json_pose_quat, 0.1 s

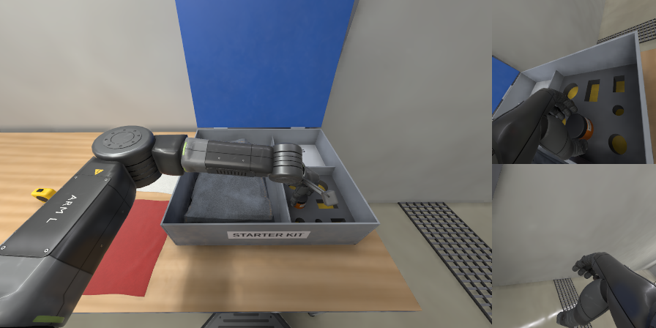R 399 -528 332, 24 -20 -95, 73 -61 31, 78, tips 15 0 124, 21 93 126, 4 93 125, -13 93 122, -27 92 108. L 429 -176 92, 0 0 -100, -62 78 0, 52, tips 15 -13 124, 21 -80 126, 4 -80 125, -12 -80 122, -27 -83 109. Base. Head 0 38. Camera 127 -3 523, 72 0 -69, 0 -100 0
{"right": {"position": [0.399, -0.528, 0.332], "rotation": [0.141, 0.896, 0.416, 0.067], "gripper": 0.078, "thumb": [0.015, 0.000, 0.124], "index": [0.021, 0.093, 0.126], "middle": [0.004, 0.093, 0.125], "ring": [-0.013, 0.093, 0.122], "little": [-0.027, 0.092, 0.108]}, "left": {"position": [0.429, -0.176, 0.092], "rotation": [0.001, -0.329, 0.944, -0.001], "gripper": 0.052, "thumb": [0.015, -0.013, 0.124], "index": [0.021, -0.080, 0.126], "middle": [0.004, -0.080, 0.125], "ring": [-0.012, -0.080, 0.122], "little": [-0.027, -0.083, 0.109]}, "base": [0.000, 0.000, 0.000], "head": [0.001, 0.665]}

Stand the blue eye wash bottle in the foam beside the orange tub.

{"right": {"position": [0.399, -0.529, 0.332], "rotation": [0.140, 0.896, 0.416, 0.067], "ring": [-0.013, 0.094, 0.122], "little": [-0.027, 0.095, 0.107]}, "left": {"position": [0.428, -0.176, 0.099], "thumb": [0.015, -0.012, 0.124], "ring": [-0.012, -0.081, 0.122]}, "head": [0.003, 0.664]}
